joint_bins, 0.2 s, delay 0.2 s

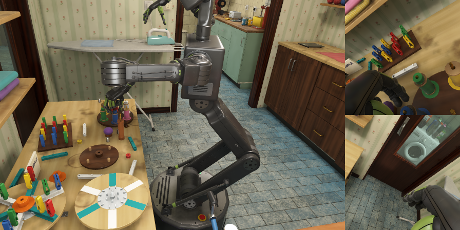R joints 45 111 3 114 114 -92 24, 287 -401 1206, 0 0 -100, 100 0 0, 96, tips 15 -12 123, 21 106 124, 4 106 125, -13 107 122, -28 104 102. L joints 94 26 -108 123 56 -99 132, 415 101 866, 1 0 -100, -84 -54 0, 32, tips 15 -23 125, 23 -70 125, 6 -70 125, -10 -41 64, -21 -39 58. Torso joints 371. Base. Camera 99 1139 1437, 3 -87 -49, -100 -6 5

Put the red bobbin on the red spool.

129 128 127 129 128 128 128 255 128 128 128 128 128 128 128 128 128 128 128 128 128 128 128 132 138 130 126 135 124 130 84 128 128 128 128 128 128 128 128 128 128 128 128 128 128 128 129 128 128 128
